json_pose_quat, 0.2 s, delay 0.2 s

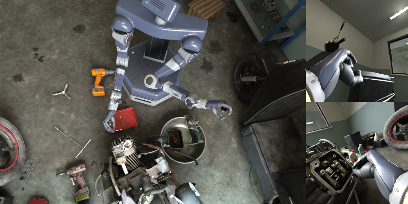R 602 -127 312, 69 58 -43, 71 -66 24, 0, tips 15 43 124, 24 52 126, 7 51 125, -10 41 61, -21 40 55. L 453 484 677, 66 75 4, 41 -32 -86, 12, tips 18 -28 106, 17 -66 108, 6 -43 74, -10 -40 66, -22 -39 60. Base. Camera 881 62 1641, -38 1 -92, -24 97 11
{"right": {"position": [0.602, -0.127, 0.312], "rotation": [0.114, -0.749, -0.393, -0.520], "gripper": 0.000, "thumb": [0.015, 0.043, 0.124], "index": [0.024, 0.052, 0.126], "middle": [0.007, 0.051, 0.125], "ring": [-0.010, 0.041, 0.061], "little": [-0.021, 0.040, 0.055]}, "left": {"position": [0.453, 0.484, 0.677], "rotation": [0.582, -0.691, 0.063, -0.424], "gripper": 0.012, "thumb": [0.018, -0.028, 0.106], "index": [0.017, -0.066, 0.108], "middle": [0.006, -0.043, 0.074], "ring": [-0.010, -0.040, 0.066], "little": [-0.022, -0.039, 0.060]}, "base": [0.000, 0.000, 0.000]}

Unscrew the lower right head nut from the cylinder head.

{"right": {"position": [0.605, -0.126, 0.311], "rotation": [0.231, -0.819, -0.205, -0.483], "thumb": [0.015, 0.047, 0.123], "index": [0.023, 0.050, 0.125], "middle": [0.007, 0.049, 0.124], "little": [-0.021, 0.039, 0.055]}, "left": {"gripper": 0.013, "thumb": [0.018, -0.027, 0.106], "index": [0.017, -0.067, 0.108], "middle": [0.006, -0.044, 0.073]}}
